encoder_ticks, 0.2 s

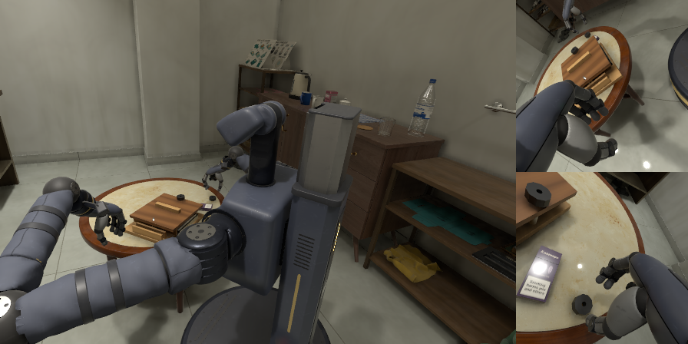R joints 10 48 14 110 56 -86 -4, 493 -423 534, 0 0 -100, 98 20 0, 47, tips 14 16 124, 24 78 125, 6 78 125, -10 41 66, -21 39 59. L joints 85 64 -73 115 113 -71 -34, 432 183 647, 0 0 -100, -10 99 0, 36, tips 15 -21 124, 21 -72 126, 4 -72 126, -12 -73 122, -28 -75 109. Torso joints 283. Base. Camera -225 621 1199, 38 -83 -41, -89 -45 9
2157,2595,2205,3294,2684,1074,2003,47,14,16,124,24,78,125,6,78,125,-10,41,66,-21,39,59,3013,2775,1221,3362,3337,1239,1663,36,15,-21,124,21,-72,126,4,-72,126,-12,-73,122,-28,-75,109,283,0,0,2048

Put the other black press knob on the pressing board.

2125,2575,2203,3283,2664,1112,1984,48,15,16,124,24,79,125,6,78,125,-10,41,66,-21,39,59,3013,2776,1221,3362,3337,1239,1663,36,15,-21,124,21,-73,126,4,-72,126,-12,-72,122,-28,-75,109,283,0,0,2048
